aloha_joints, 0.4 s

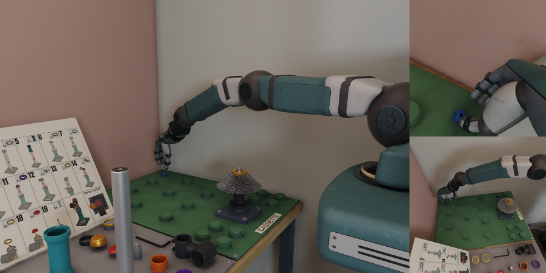R joints 19 80 33 23 0, 842 -246 52, 12 -4 -99, 94 -32 12, 32, tips 15 24 124, 21 70 126, 5 71 125. Torso joints 646. Base. Camera 4 632 405, 58 -79 -20, -81 -59 -1
[0.323, 1.389, 0.582, 0.402, 0.006, 0.33, 0.015, 0.024, 0.124, 0.021, 0.070, 0.126, 0.005, 0.071, 0.125, 0.646, 0.000, 0.000, 0.000]

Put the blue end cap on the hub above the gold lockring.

[0.322, 1.467, 0.496, 0.410, 0.006, 0.33, 0.015, 0.024, 0.124, 0.021, 0.070, 0.126, 0.005, 0.071, 0.125, 0.646, 0.000, 0.000, 0.000]
